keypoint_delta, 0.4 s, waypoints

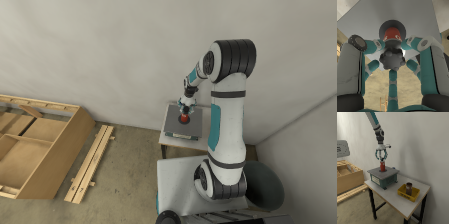R 132 757 556, 1 100 0, -9 0 -100, 59, tips 0 -37 147, 35 -11 147, 22 30 147, -22 31 146, -35 -11 146. Base. Camera 1061, 0 82 57, 100 0 0

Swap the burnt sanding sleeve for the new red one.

R501500500501500480495500520t500510500i491503500m495493500r505492500l508502501
